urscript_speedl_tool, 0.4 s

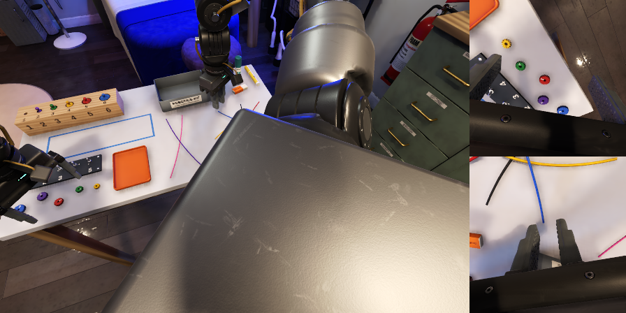R -53 493 544, -1 100 1, -54 0 -84, 23. L -414 458 199, 0 100 0, -44 0 -90, 110. Camera 552, 0 83 55, 100 0 0

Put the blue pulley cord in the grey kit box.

speedl(in_tool([0.029, -0.007, 0.065, 0.00, 0.01, 0.05]), a=5) # right
rq_move(202) # right
speedl(in_tool([0.000, 0.000, 0.000, 0.00, 0.00, 0.00]), a=5) # left
rq_move(0) # left
